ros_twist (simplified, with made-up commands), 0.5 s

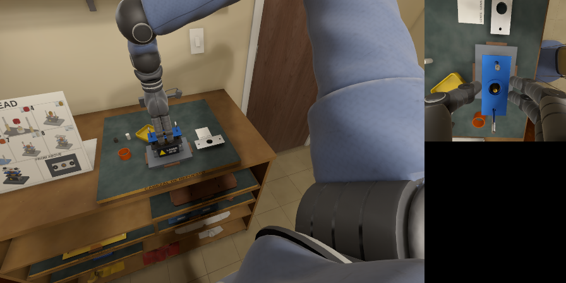R 639 -197 134, -1 0 -100, -96 27 1, 49, tips 0 -37 176, 15 35 178, -15 35 178. Base. Camera 123 -52 587, 58 -41 -70, -57 -82 0

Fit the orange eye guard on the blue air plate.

twist: {linear: {x: 0.049, y: 0.083, z: 0.117}, angular: {x: 0.00, y: 0.00, z: 0.00}}
gripper: {position: 0.059}
thumb: {thumb_x: 0.000, thumb_y: -0.007, thumb_z: 0.000}
index: {index_x: 0.000, index_y: 0.007, index_z: 0.000}
middle: {middle_x: 0.000, middle_y: 0.006, middle_z: 0.000}
cmd_vel: {linear: {x: 0.000, y: 0.000}, angular: {z: 0.002}}
